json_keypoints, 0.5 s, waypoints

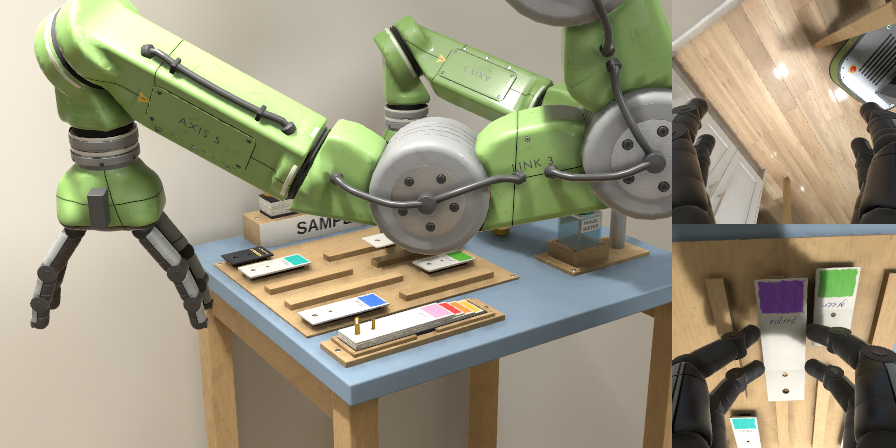R 464 -192 891, 0 0 -100, -91 41 0, 38, tips 18 -27 146, 18 27 147, -18 27 147, -18 -27 146. L 443 350 987, 6 -6 -100, -83 -56 -2, 126, tips 18 74 147, 18 -74 147, -18 -74 147, -18 74 147. Base. Camera -223 914 1368, 56 -76 -34, -81 -58 -3
{"right": {"points": [463.7, -192.3, 1011.0, 490.3, -204.1, 891.0, 437.1, -180.0, 891.0], "thumb": [18.4, -27.5, 146.4], "index": [18.4, 26.9, 146.6], "middle": [-18.4, 27.2, 146.8], "ring": [-18.4, -26.6, 146.4]}, "left": {"points": [435.2, 356.4, 1106.9, 382.2, 308.5, 986.0, 502.8, 391.0, 988.7], "thumb": [18.4, 74.0, 146.6], "index": [18.4, -74.1, 146.5], "middle": [-18.4, -74.1, 146.5], "ring": [-18.4, 74.1, 146.5]}, "base": [0.0, 0.0, 0.000]}

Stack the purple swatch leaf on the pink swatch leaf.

{"right": {"points": [376.5, -26.5, 1027.5, 401.6, -37.8, 907.4, 350.4, -14.6, 907.6], "thumb": [18.4, -26.8, 146.3], "index": [18.4, 25.4, 146.4], "middle": [-18.4, 25.4, 146.5], "ring": [-18.4, -24.2, 146.7]}, "left": {"points": [434.5, 356.8, 1107.0, 381.8, 308.8, 985.9, 502.3, 391.3, 988.9]}, "base": [-0.2, 0.0, 0.000]}
